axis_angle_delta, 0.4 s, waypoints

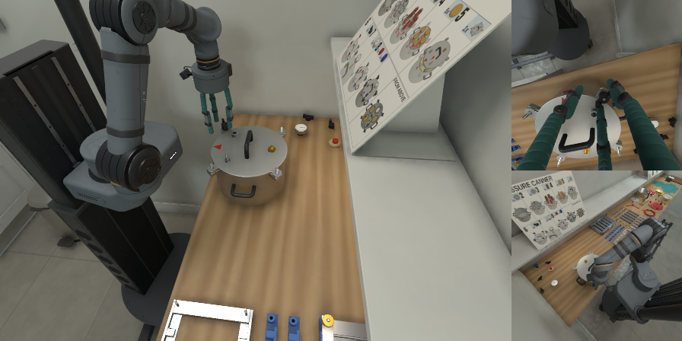R 240 265 168, 0 1 -100, -64 77 1, 56. Base. Camera 626 -389 712, -26 65 -72, 94 34 -4

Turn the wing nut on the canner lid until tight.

position: -3.8 -0.8 0.0; rotation: -0.94 -0.15 -0.30 0.7; gripper: 5.6
base: 0.0 0.0 0.0
